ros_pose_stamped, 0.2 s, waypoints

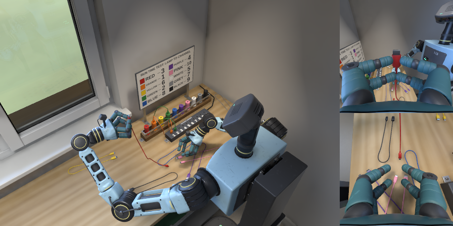R 394 -7 87, 11 69 -71, 99 -17 0, 22, tips 18 -19 131, 19 19 131, -19 18 131, -19 -18 131. L 435 244 467, -16 -99 1, -99 16 0, 10, tips 19 13 108, 19 -13 108, -19 -6 109, -19 6 108. Base. Camera -286 624 1294, 56 -44 -70, -64 -77 -2
right_pose: {position: {x: 0.3942, y: -0.0069, z: 0.0874}, orientation: {x: -0.707, y: -0.597, z: -0.289, w: 0.246}}
right_gripper: {position: 0.0216}
right_thumb: {thumb_x: 0.0182, thumb_y: -0.0190, thumb_z: 0.1311}
right_index: {index_x: 0.0186, index_y: 0.0188, index_z: 0.1311}
right_middle: {middle_x: -0.0186, middle_y: 0.0183, middle_z: 0.1310}
right_ring: {ring_x: -0.0186, ring_y: -0.0181, ring_z: 0.1307}
left_pose: {position: {x: 0.4350, y: 0.2441, z: 0.4665}, orientation: {x: 0.457, y: -0.537, z: 0.458, w: 0.541}}
left_gripper: {position: 0.0103}
left_thumb: {thumb_x: 0.0186, thumb_y: 0.0132, thumb_z: 0.1080}
left_index: {index_x: 0.0186, index_y: -0.0133, index_z: 0.1081}
left_middle: {middle_x: -0.0186, middle_y: -0.0064, middle_z: 0.1087}
left_ring: {ring_x: -0.0186, ring_y: 0.0064, ring_z: 0.1085}
base: {forward: 0.0000, left: 0.0000, turn_left: 0.000}

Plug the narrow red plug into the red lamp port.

right_pose: {position: {x: 0.3968, y: 0.0114, z: 0.0740}, orientation: {x: -0.705, y: -0.597, z: -0.292, w: 0.246}}
right_gripper: {position: 0.0214}
right_index: {index_x: 0.0186, index_y: 0.0188, index_z: 0.1310}
right_middle: {middle_x: -0.0186, middle_y: 0.0181, middle_z: 0.1310}
left_pose: {position: {x: 0.4353, y: 0.2445, z: 0.4645}, orientation: {x: 0.458, y: -0.538, z: 0.457, w: 0.540}}
left_gripper: {position: 0.0000}
left_thumb: {thumb_x: 0.0186, thumb_y: 0.0120, thumb_z: 0.1076}
left_index: {index_x: 0.0186, index_y: -0.0109, index_z: 0.1065}
left_middle: {middle_x: -0.0186, middle_y: -0.0016, middle_z: 0.1057}
left_ring: {ring_x: -0.0186, ring_y: 0.0029, ring_z: 0.1062}
base: {forward: 0.0004, left: 0.0004, turn_left: 0.001}
